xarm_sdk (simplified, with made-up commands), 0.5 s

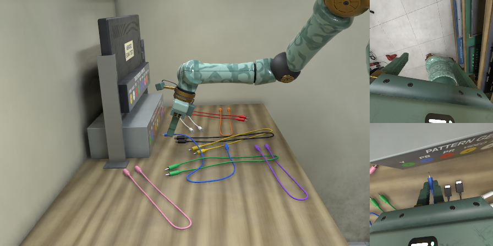R 83 -756 835, 18 -32 -93, -86 -51 1, 11. L 461 242 885, 0 0 -100, 0 -100 0, 110. Base. Camera 1007 -89 1230, -79 -52 -31, -54 84 -5
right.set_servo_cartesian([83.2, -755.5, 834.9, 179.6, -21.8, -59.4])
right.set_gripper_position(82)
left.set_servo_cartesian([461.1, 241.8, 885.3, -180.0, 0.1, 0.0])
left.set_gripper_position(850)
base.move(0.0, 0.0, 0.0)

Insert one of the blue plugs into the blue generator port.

right.set_servo_cartesian([84.3, -758.6, 834.7, 179.6, -22.0, -59.2])
right.set_gripper_position(0)
left.set_servo_cartesian([461.0, 241.9, 885.3, -180.0, 0.0, 0.0])
base.move(0.1, 0.0, 0.0)
